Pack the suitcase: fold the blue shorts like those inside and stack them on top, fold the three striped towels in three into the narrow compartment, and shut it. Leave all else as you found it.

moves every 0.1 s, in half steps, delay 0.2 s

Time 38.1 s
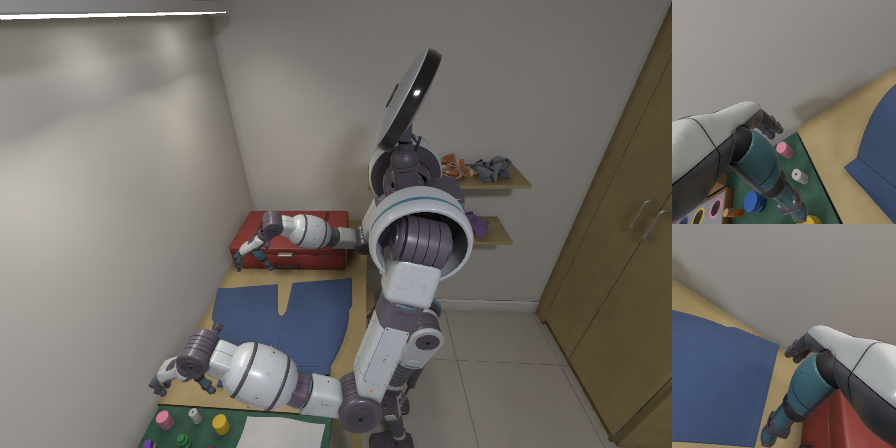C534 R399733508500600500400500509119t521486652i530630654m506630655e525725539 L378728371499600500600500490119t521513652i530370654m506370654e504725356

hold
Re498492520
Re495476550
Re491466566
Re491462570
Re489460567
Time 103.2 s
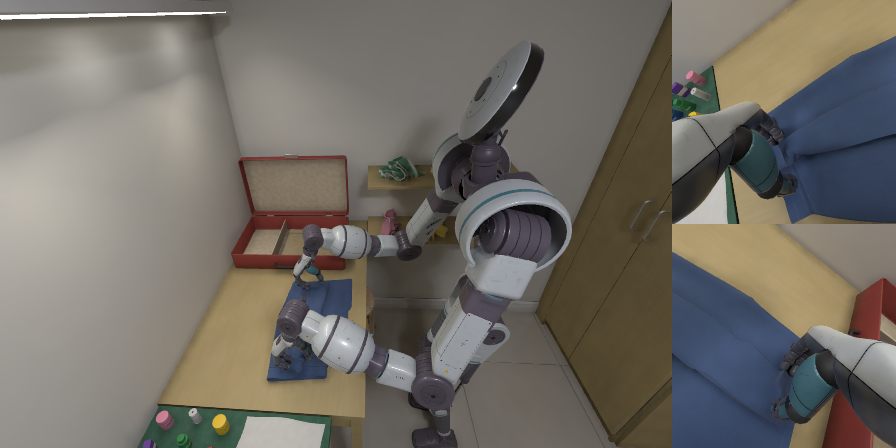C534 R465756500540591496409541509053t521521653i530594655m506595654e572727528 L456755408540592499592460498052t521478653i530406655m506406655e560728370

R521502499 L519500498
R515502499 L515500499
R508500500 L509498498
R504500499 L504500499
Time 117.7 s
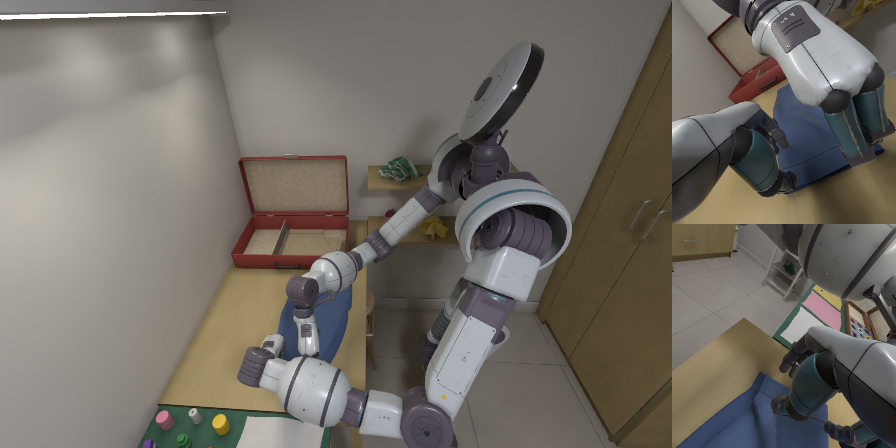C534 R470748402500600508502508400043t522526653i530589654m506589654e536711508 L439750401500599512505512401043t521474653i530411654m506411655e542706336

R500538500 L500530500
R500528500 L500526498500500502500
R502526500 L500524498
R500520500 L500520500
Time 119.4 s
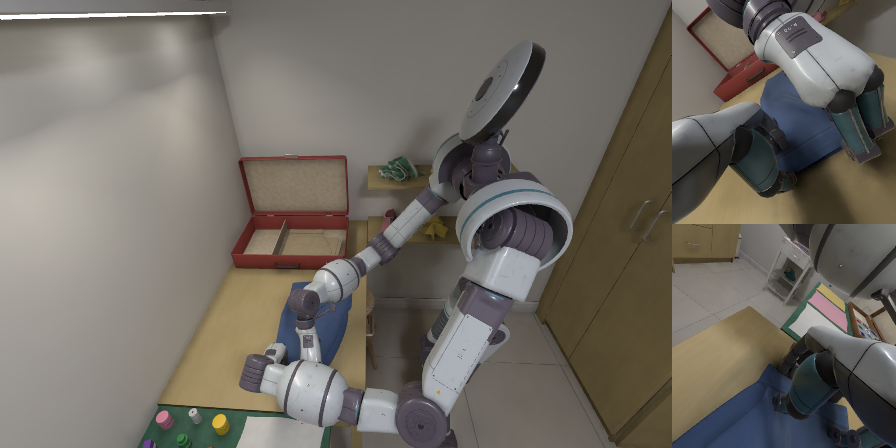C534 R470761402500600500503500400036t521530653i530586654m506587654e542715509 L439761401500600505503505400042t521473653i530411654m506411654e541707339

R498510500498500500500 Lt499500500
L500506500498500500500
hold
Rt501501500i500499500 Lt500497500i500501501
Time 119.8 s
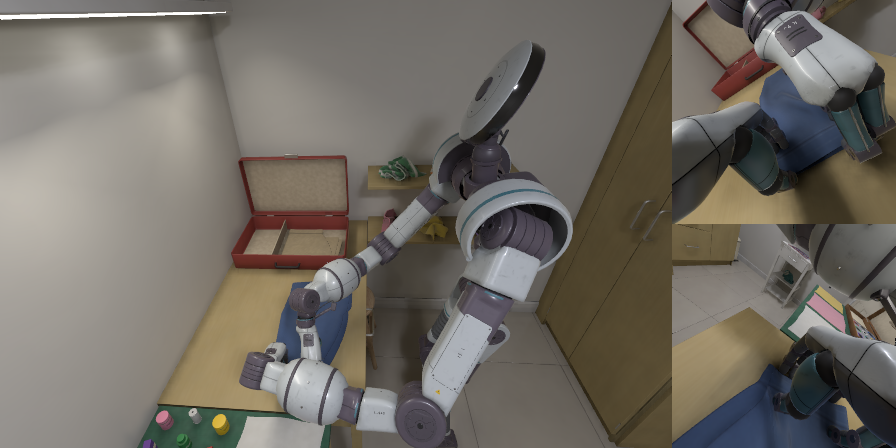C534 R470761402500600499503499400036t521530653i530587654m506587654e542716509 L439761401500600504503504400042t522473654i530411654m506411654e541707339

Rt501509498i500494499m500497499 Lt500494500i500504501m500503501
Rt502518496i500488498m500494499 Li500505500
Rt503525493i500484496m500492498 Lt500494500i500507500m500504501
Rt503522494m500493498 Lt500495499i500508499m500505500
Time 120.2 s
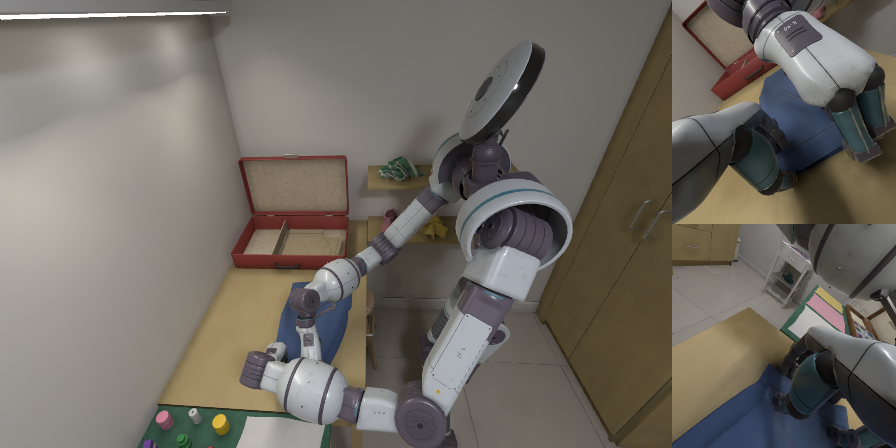C534 R470761402500600499503499400032t521533652i530584654m506585653e542716509 L439761402499600504503504400037t521470654i530413655m506412654e541707339

Rt502517495i500490497m500493498 Lt500495500m500505500
Rm500495499 Lt500496500i500507500m500505500
Rt502510497i500492498m500495500 Lt500497500m500504500
Rt502511497i500491498m500496500 Lt500495500i500506500m500505500
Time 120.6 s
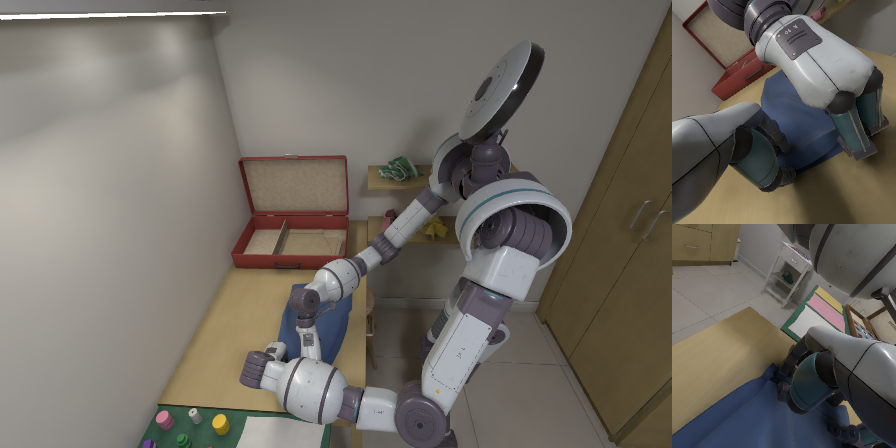C534 R470761402500600499503499400006t522549648i530574652m506577652e542716509 L439761402500600504503504400026t522465653i530419655m506417654e541707339

Rt502511497i499490498m500495500 Lt500494499i500508499m500505500
Rt502513496i499489497m500495499 Li500508499m500505500
Rt502513496i499488497m500494499 Lt499494499i500505499m500505500
Rt502514496i500487496 Lt499495500i500501499m499505500
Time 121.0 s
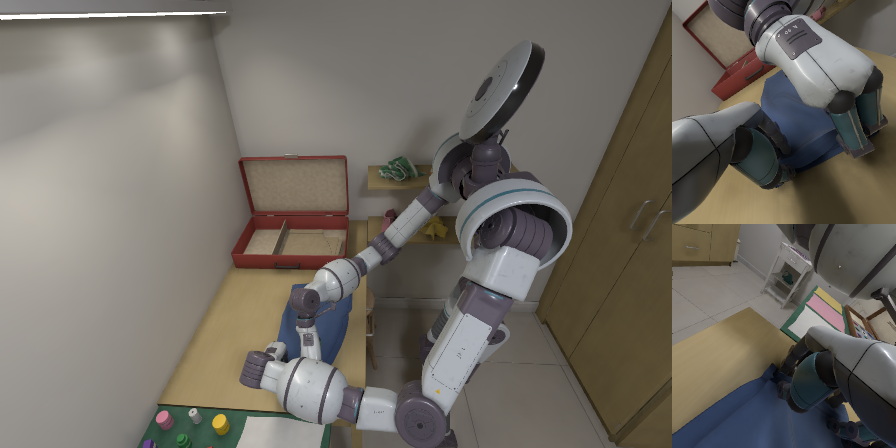C534 R470761402500600498503498400003t522550649i530573653m506574653e542716509 L439761402500600504503504400017t522461654i530424655m506422654e541707339

Rt502515495m501494498 Lm499505500
R500508500i500486495 Lt499495500m500501500
Rt502516494m500494498 Lt499494500
Rm500494498 Lt499493499
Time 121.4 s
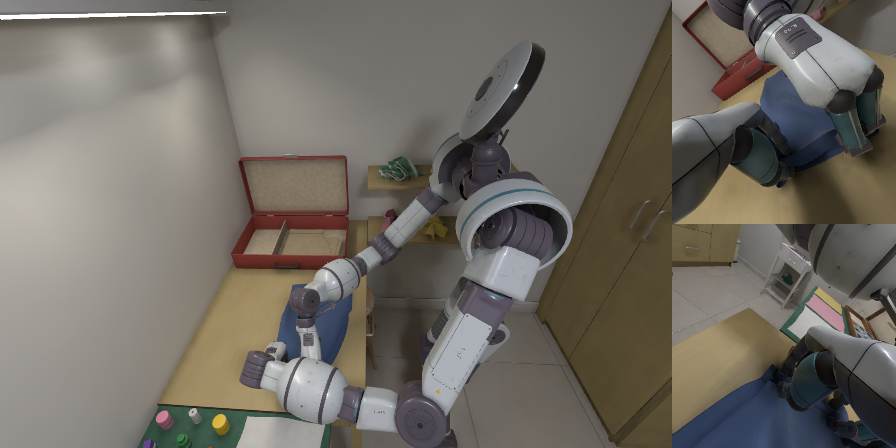C534 R470761402500600498503498400002t522551650i530573653m506573653e542716509 L439761402499600504503504400012t522458654i530425655m505426655e541707339

Lt500493498i500504499m500504499
Lt501484494i499511497m500508498
Rm500494498 Lt502475490i499517494m500511496
Lt502474489i499518493
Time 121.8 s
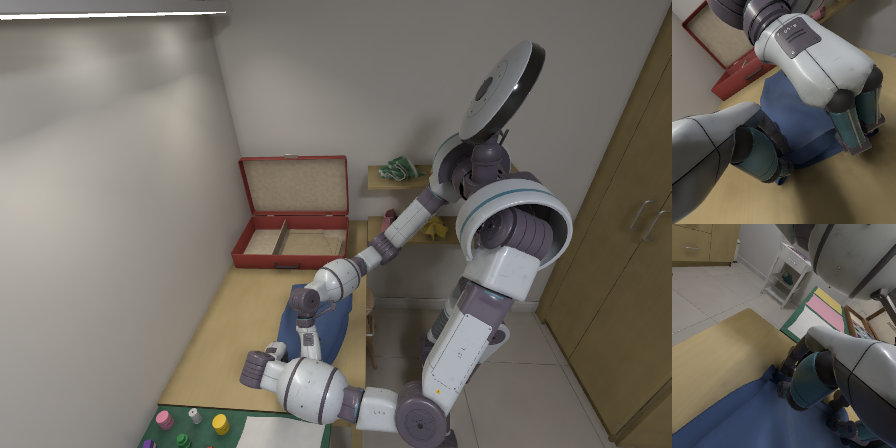C534 R470761402500600498503498400002t522551650i530573653m506572653e542716509 L439761402499600504503504400008t522454654i530425655m506425655e541707339

Ri500485495 Lm501510496
hold
Rt502517494
Rm501494498
hold
Ri499485494
Rm500493497
hold
hold
Rt502518493i499484494
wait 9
R500498500 L499496496
R500486498502500498500 L499484494496498499500
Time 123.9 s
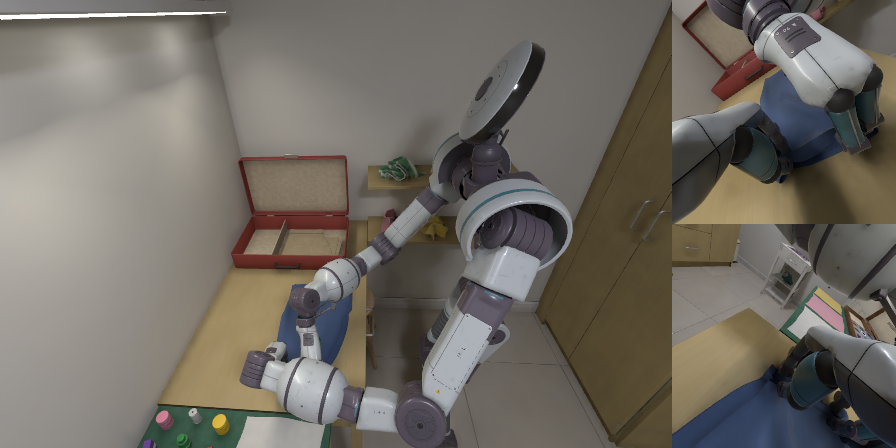C534 R470761402500600498503498400001t522551650i530573654m506571653e542716509 L439761402499600504503504400003t522451653i529427654m506428654e541707339

R499468494 L498468491494498499500
R501452488502498500500 L499454487494500499500
R502446484502500500500 L502446484
R504448480 L502446480
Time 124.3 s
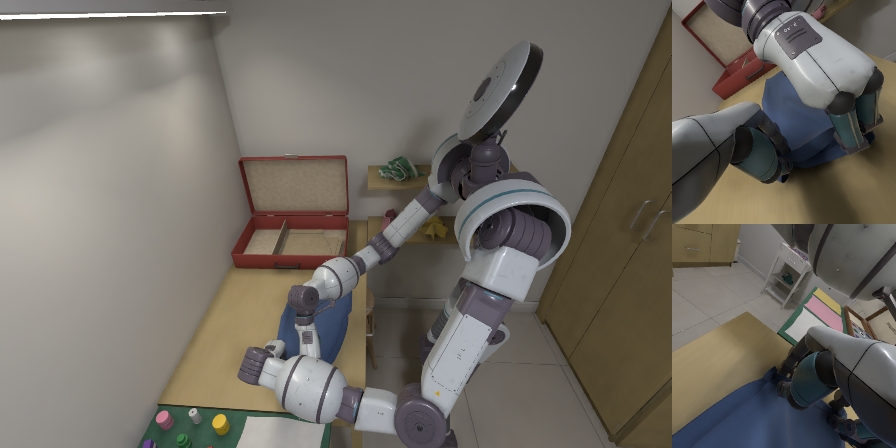C534 R470756401500600499503499400000t522551650i530573654m506571653e541715509 L439756400500600501504501400003t522451652i529427654m506429654e541706337

R504448474 L501446476
R500446473 L500446473
R501446478 L501446476
R502444482 L500442482
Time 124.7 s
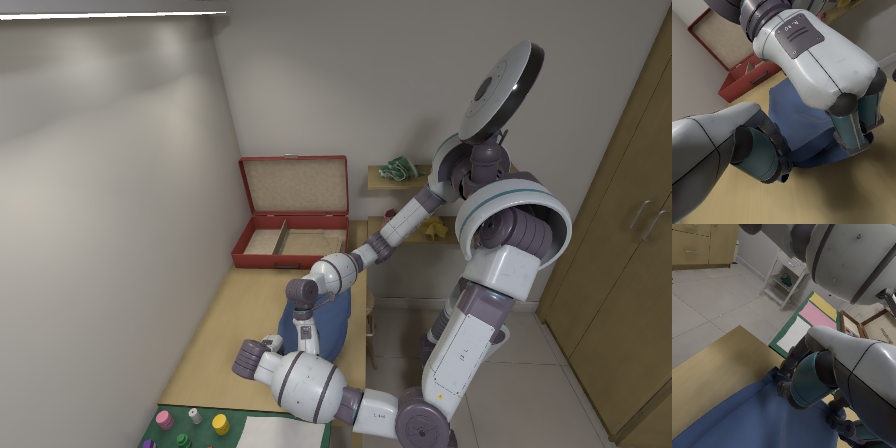C534 R470742396500600500503500400000t522551650i530573654m506571653e536711506 L439742395500600500504500400003t522451652i529427654m506429654e539701331

R503442486 L501440488
R503444488 L501442488
R500448492 L500448490
R499456494 L499454494
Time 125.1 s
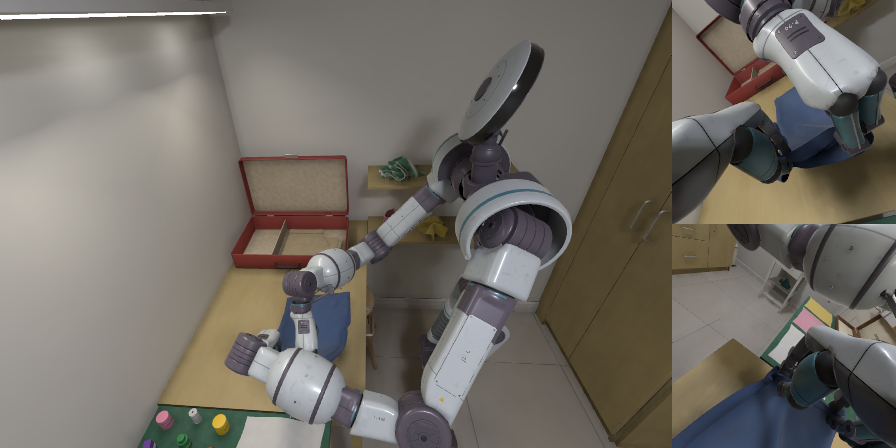C534 R470729393500600500503500400000t522551650i530573654m506571653e531708503 L439729392500600500504500400003t522451652i529427654m506429654e538697327

R501466496 L500466498
R502476498 L500476500
R502488500 L500488500
hold
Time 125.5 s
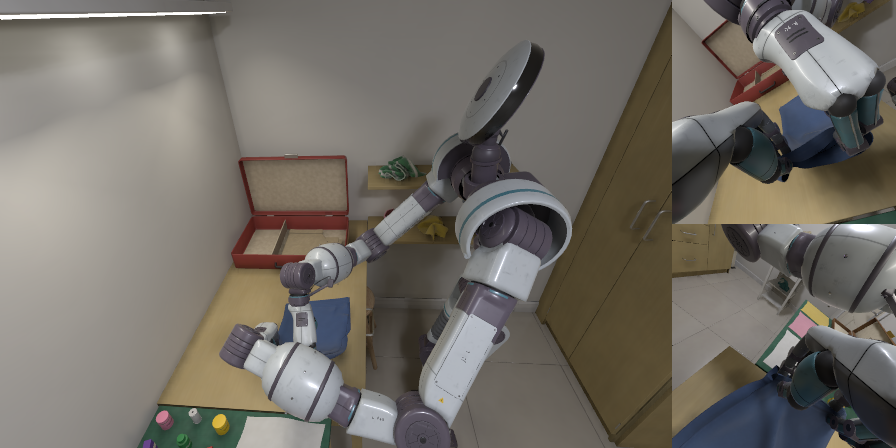C534 R470722392500600500503500400000t522551650i530573654m506571653e529706503 L439722391500600500504500400003t522451652i529427654m506429654e537695326

hold
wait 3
R500502498
hold
hold
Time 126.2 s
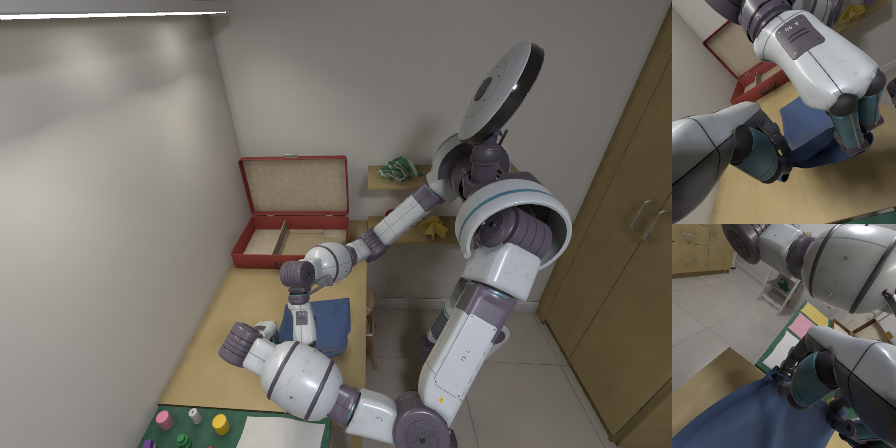C534 R470721392500600500503500400000t522551650i530573654m506571653e528705502 L439721391500600500504500400003t522451652i529427654m506429654e536694326

hold
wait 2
R501496513 L500496510498500500500
R501490525498500500500 L499490522
R500484539496500499500 L498484538496500501500
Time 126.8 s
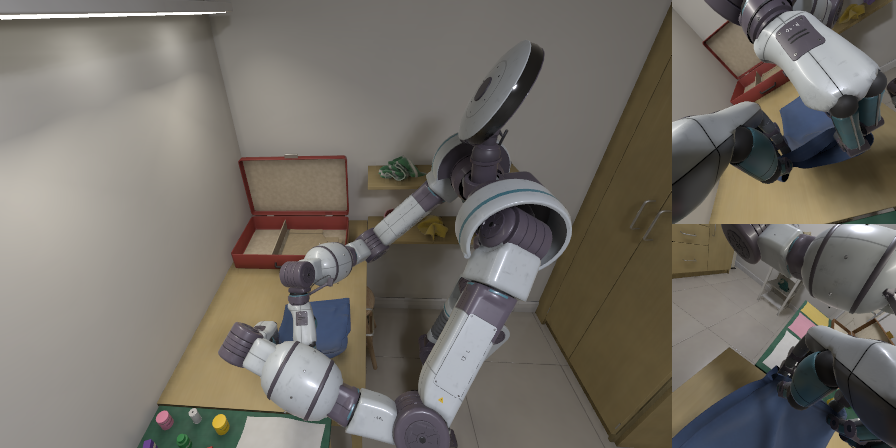C534 R470721393500600500503500400000t522551650i530573654m506571653e528705503 L439721392500600500504500400003t522451652i529427654m506429654e536694326

R499484549496500499500 L499484549494500501500
R498484555494500499500 L498482557
R497486561494500499500e508496557 L497484559494500499500
R498490563494500499500e502486572 L498490563494500501500
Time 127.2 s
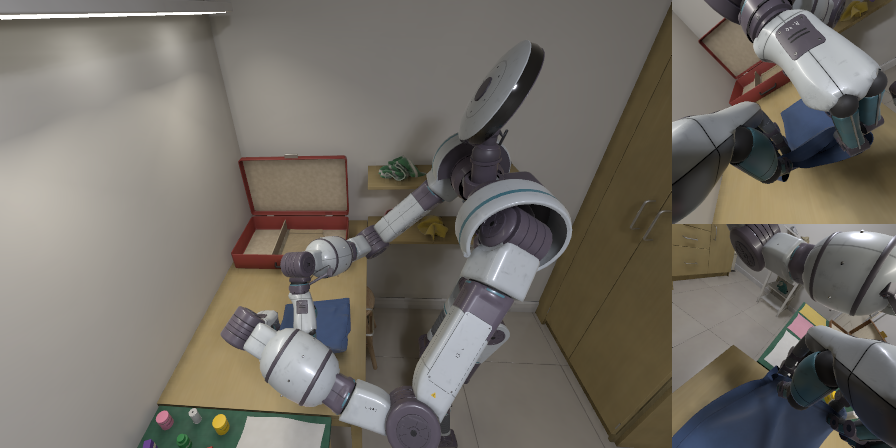C534 R470717403500600497503497400000t522551650i530573654m506571653e530706511 L439717401500600497504497400002t522451652i529427654m506429654e531694331

R498492563494500501500e509490570 L496492565494500501500
R498496563492500498500 L498496565492500500500
R498496563492500498500 L498494563492500500500i500517494
R498496565492500498500 L498496563494500501500
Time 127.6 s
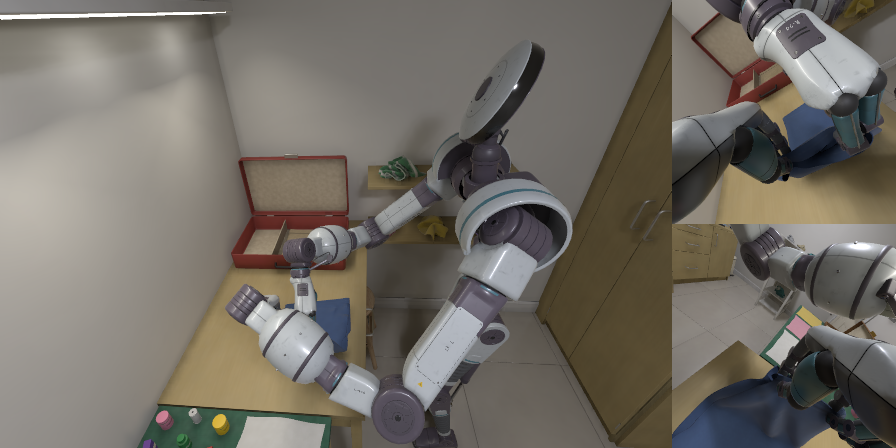C534 R470715416500600491503491400000t522551650i530573654m506571653e533705525 L438715415500600491504491400002t522451652i529427654m506429654e525694339

R500500564492498498500 L498498563494500501500
R498502563492500498500 L498502563492500500500
R498506563492500498500 L498504563492500500500
R498512563492500500500 L498510563492500500500
